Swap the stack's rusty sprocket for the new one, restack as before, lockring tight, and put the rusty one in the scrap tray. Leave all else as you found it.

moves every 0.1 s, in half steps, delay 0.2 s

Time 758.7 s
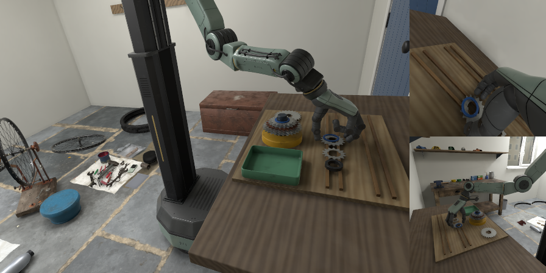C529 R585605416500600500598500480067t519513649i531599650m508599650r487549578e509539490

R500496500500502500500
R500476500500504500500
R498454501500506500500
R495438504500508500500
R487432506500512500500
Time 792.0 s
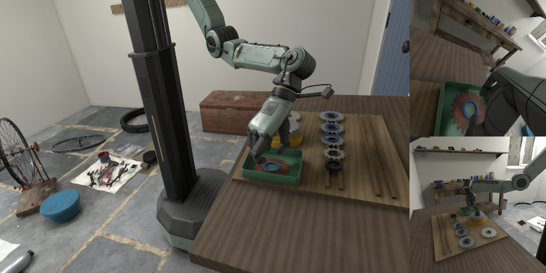C529 R531603392500600500415500447030t522523629i522590631m508552590r487548580e511535485

R500500500501534502500
R500500500503522500500
hold
R498500501500500500500
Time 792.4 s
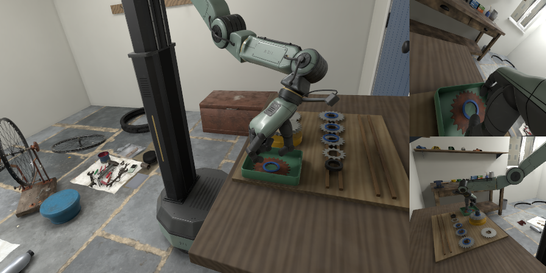C529 R531603392499600499404499471030t522523629i522590631m508552590r487548580e516525476

hold
R500502500
R500514500
R499528498
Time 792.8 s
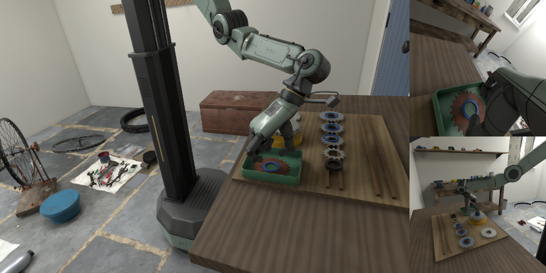C529 R531603392500600500403500474030t522523629i522590631m508552590r487548580e517524475

R499532498
R500528500
R500516500
R500504500
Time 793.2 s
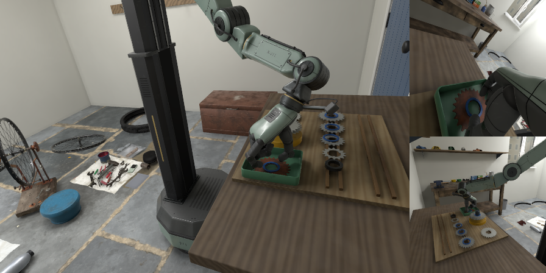C529 R531608391500600500404500474030t522523629i522590631m508552590r487548580e518520473

hold
hold
Rt500503500i500497500
Rt501506500i501494500
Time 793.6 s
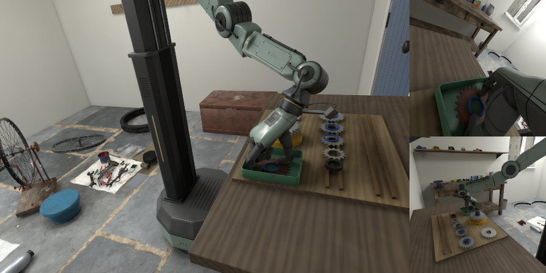C529 R530610391500600500404500474029t522523629i522590630m508552590r487548580e519518471

Rt500509500i501491500
Rt500505500i500499500
Rt500501499i500498499m500500498r500500499
Rt501502498i501497498m500500496r500500496
Rt501502499i501496499
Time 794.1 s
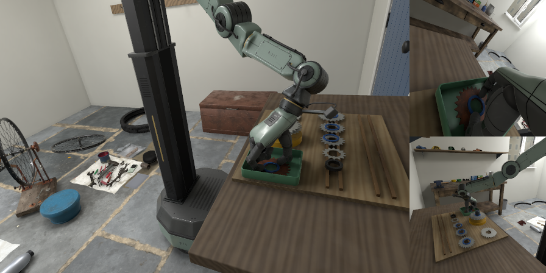C529 R530610391500600500404500474023t522527629i522585631m508552590r487548580e519518471

Rt500503499m500500496r500500496
Ri500496499m500500496r500500497
Rm500500496r500500497
Rm500500496r500501497
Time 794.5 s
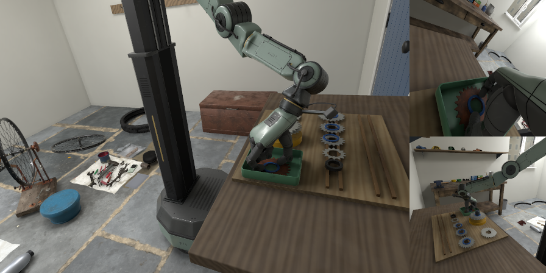C529 R530610391500600500404500474023t523527629i523585630m508552585r487548575e519518471

R500498500
R500492500m500501497r500501497
R500478500
R501460502
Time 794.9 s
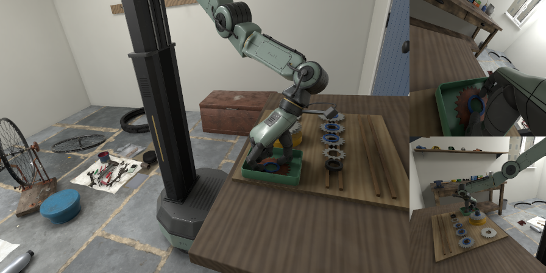C529 R530610391500600500404500474023t522527629i522585630m508553580r487549572e519519471

R501450502500496500500
R501452502500486500500
R500454503500478500500
R501454504500476500500
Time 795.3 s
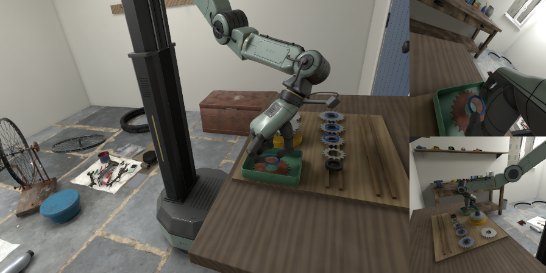C529 R531602391500600500404500473023t522527629i522585630m508554578r487550570e516525476

R505454509500470500500
R509452516501466502500
R508454522501464502500
R516458534500458500500
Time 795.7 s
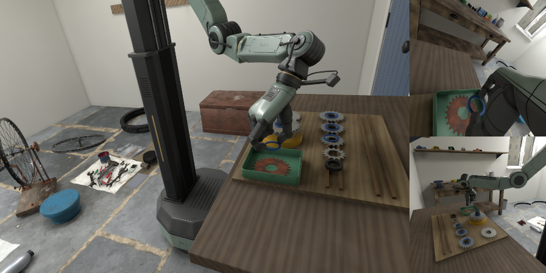C529 R531592392500600500411500455023t522527629i522585630m508554578r487550570e512534484

R522464552500452500500
R528474565500448500500
R535488575500444500500
R538498580500440500500
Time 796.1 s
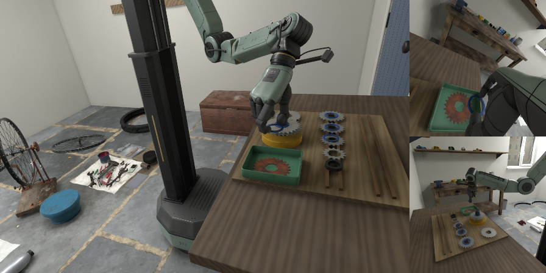C529 R535582400500600500430500429023t522527629i522585630m508554578r487550570e507543496

R540502584500438500500
R540504584502438499500
R538504583502438499500
R540504584502438499500
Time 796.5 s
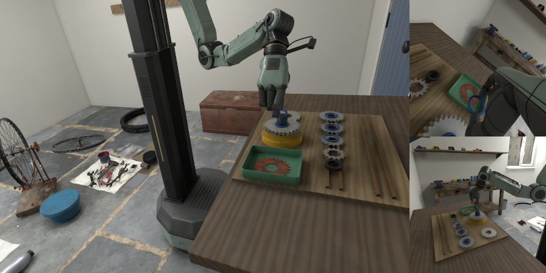C529 R543581418499600499468499405023t522527629i522585630m508554578r487550570e499552513

R540504584502438499500
R540504584502438499500
R540504584502438499500
R540506584502438499500
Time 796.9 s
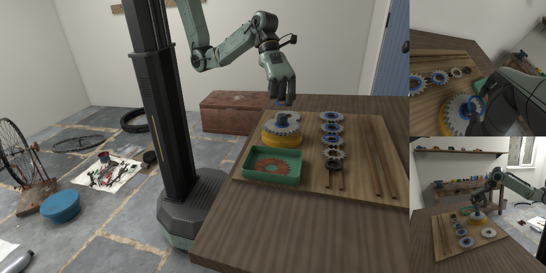C529 R551581436499600499515499401023t522527629i522585630m508554578r487550570e491557526

R538510583502438499500
R537522578503436500500
R535540570504436499500
R526562556503438497500
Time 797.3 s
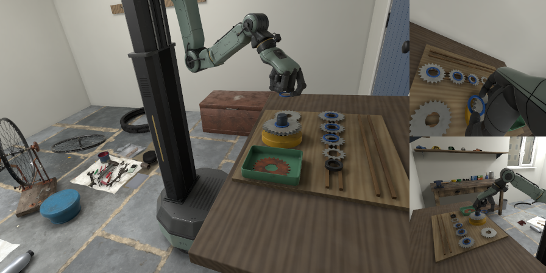C529 R558582453499600499553499415023t522527629i522585630m508554578r487550570e484558535

R517578536503440497500
R509582516502452499500
R504572505502474499500
R501552502
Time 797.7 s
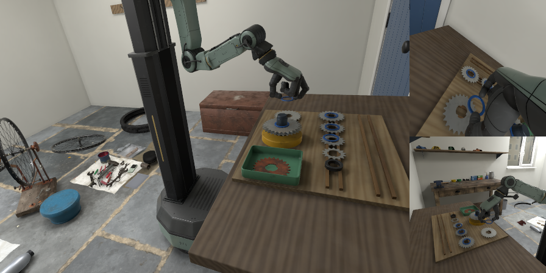C529 R565594467499600499589501455023t522527629i522585630m508554578r487550570e480559538

R500524500
hold
hold
hold
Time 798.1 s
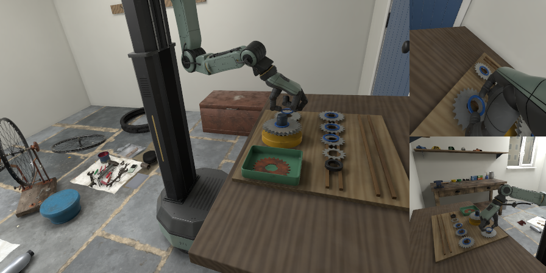C529 R566605468499600500594501466023t522527629i522585630m508554578r487550570e480559538

R502512499
R504520499
R504518499
R502512499
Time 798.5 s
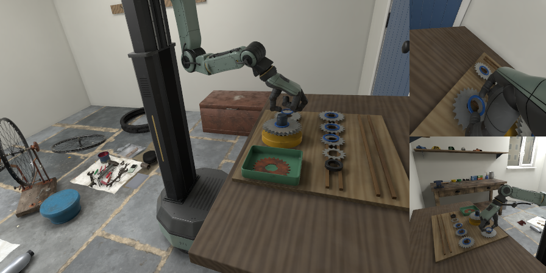C529 R566606468499600500594501465023t522527629i522585630m508554578r487550570e480559538

R500506500
hold
hold
Ri501497499r500501500
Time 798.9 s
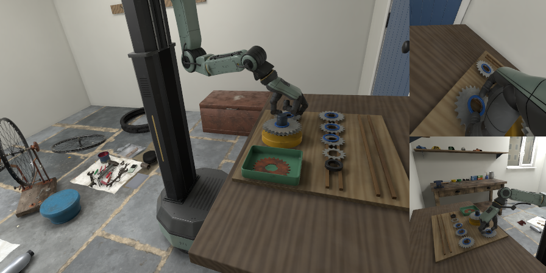C529 R566609468499600500594500465023t522527629i522585630m508554578r487550570e480559538

Rt500501500i500499500
Rt500499500i500501500r500499500
Rr500499500
Rt500498500i500502500
Rt500496500i500504500m500499505r500499504
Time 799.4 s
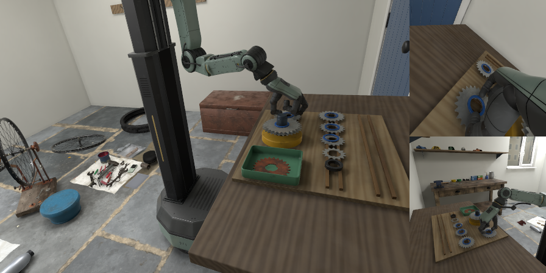C529 R566609468500600500594500465024t522527629i522586630m508554578r487550570e480559538

Rm500500507r500499507
Ri499502500m500500507r500499507
Rm500500506r500500505
Rr500500503
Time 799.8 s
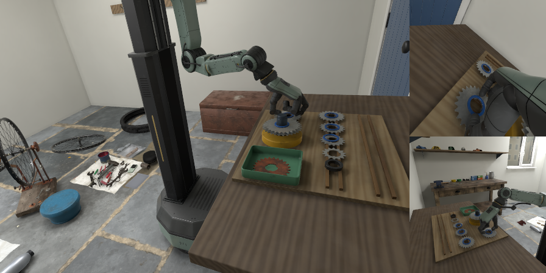C529 R566609468499600500594500465029t522523629i522589630m508553583r487548573e480559538

R500498500m500500503r500500502
R500482503
R501466504m500500501r500500501
R501460507
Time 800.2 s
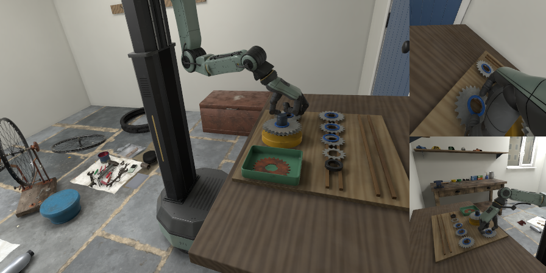C529 R566609468499600500594500465030t522522629i522590630m508553589r487548579e480559538

R502464506
R500480503
R500494500
hold
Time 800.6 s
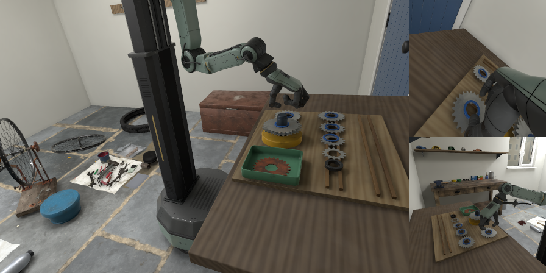C529 R566601469500600500594500465030t522522629i522590630m508553590r487548580e480559538

hold
hold
Rt500498504i500504506m500500505
Rt500490515i502515516m499502524
Rt500477519i505527518m498526549
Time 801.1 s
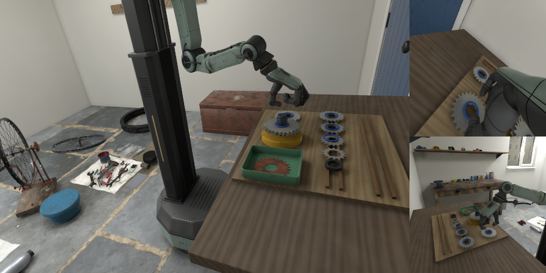C529 R566601469499600500594500465030t522522629i522590631m508553590r487548580e480559538

Rt499470513i505525511m500564551
Rt499476504i507517503m501561532
Rt498488500m502537509
Rt498496499i503503499m501519500
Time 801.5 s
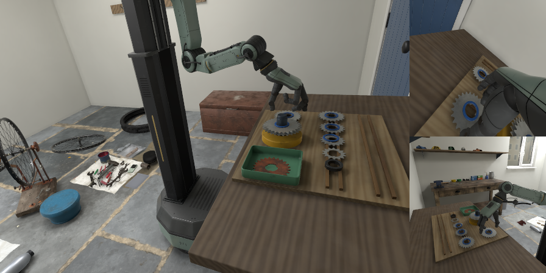C529 R566601469499600500594500465094t522495649i526620650m506595647r487548580e480559538

hold
hold
R500502500t499507501i500494501m500494500
R500504500t500511501i500491501m500489500
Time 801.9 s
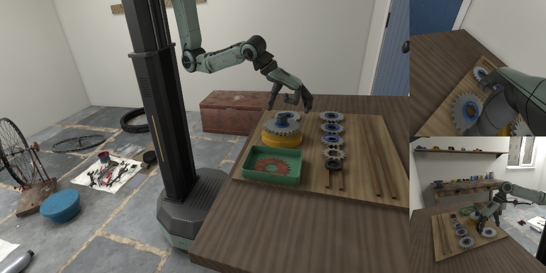C529 R566601469500600500594500465115t520487647i530625649m508625650r487548580e480559538

R500504500t500512501i500489501m500488500
R502504499t500505500i500494500m500495500
R502506499t500505500i500495500m500495500
R503506500t500501500i501500500m500499500
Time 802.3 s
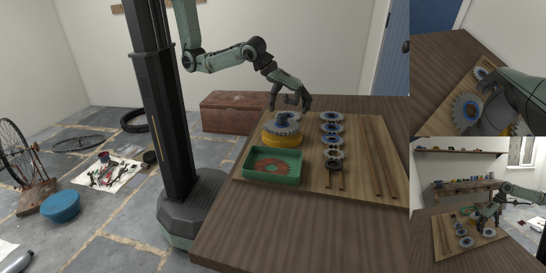C529 R567601469500600500594500465095t520499649i530614650m508613650r487548580e480559538

R501514502t500506500i500498500m500497500r500500499
R500522500502498499500t500502500i500498500r500500501
R500516500i500499500r500501500
Ri500498500m500499500r500500501
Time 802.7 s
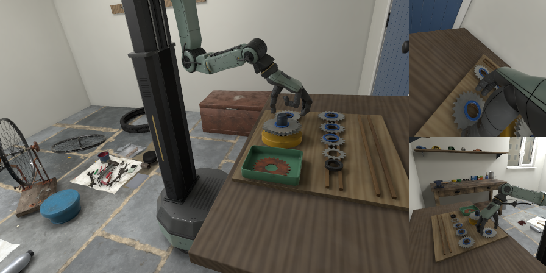C529 R567604469499600500594501466088t520503649i531611650m508610650r487548579e480559538

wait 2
Rt500504500i500497500m500497500
Rt500507500i500494500m500493500
Rt500510500i500491500m500490500
Rt500511500i500489500m500490500
